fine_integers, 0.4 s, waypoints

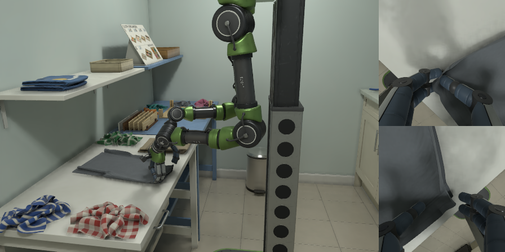R 406 -49 844, -5 0 -100, -69 -72 3, 57, tips 0 -37 145, 12 36 147, -12 36 147. L 421 106 828, 9 0 -100, 73 -67 7, 0, tips 0 5 141, 12 -9 145, -12 -6 144. Base. Camera 18 1390 1451, 18 -94 -28, -98 -18 -3
40569,-4863,84413,28978,-11655,-792,5672,0,-3749,14536,1151,3643,14656,-1151,3621,14668,42106,10583,82833,28377,12497,1208,0,0,506,14097,1151,-872,14486,-1151,-630,14367,0,0,0

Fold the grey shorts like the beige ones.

40829,-5374,86565,29421,-10418,-788,5779,0,-3798,14537,1152,3705,14659,-1152,3684,14671,42076,10595,82847,28381,12495,1207,0,0,-1000,13277,1152,815,13689,-1152,624,13760,11,5,-1
